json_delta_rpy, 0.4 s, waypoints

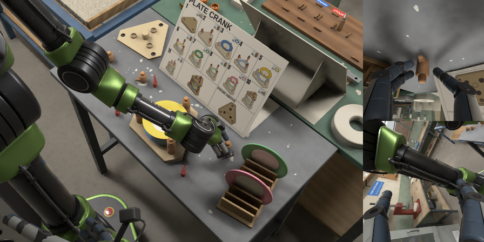R 121 -346 1420, -52 79 -32, 55 2 -83, 126, tips 0 -75 146, 12 74 147, -12 74 147. L 590 -39 880, 49 -13 -87, 26 96 1, 37, tips 0 28 146, 12 -27 146, -12 -26 147. Base. Camera 228 -602 2019, 19 51 -84, 94 -35 0

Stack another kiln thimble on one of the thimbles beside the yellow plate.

{"right": {"position": {"x": 0.4, "y": -0.3, "z": -0.1}}, "left": {"position": {"x": 0.3, "y": -0.1, "z": 0.1}, "grip": 0.20, "thumb": {"thumb_x": 0.0, "thumb_y": -7.2, "thumb_z": 0.0}, "index": {"index_x": 0.0, "index_y": 5.0, "index_z": 0.0}, "middle": {"middle_x": 0.0, "middle_y": 5.0, "middle_z": 0.0}}, "base": {"forward": -0.1, "left": 0.2, "turn_left": 0.0}}
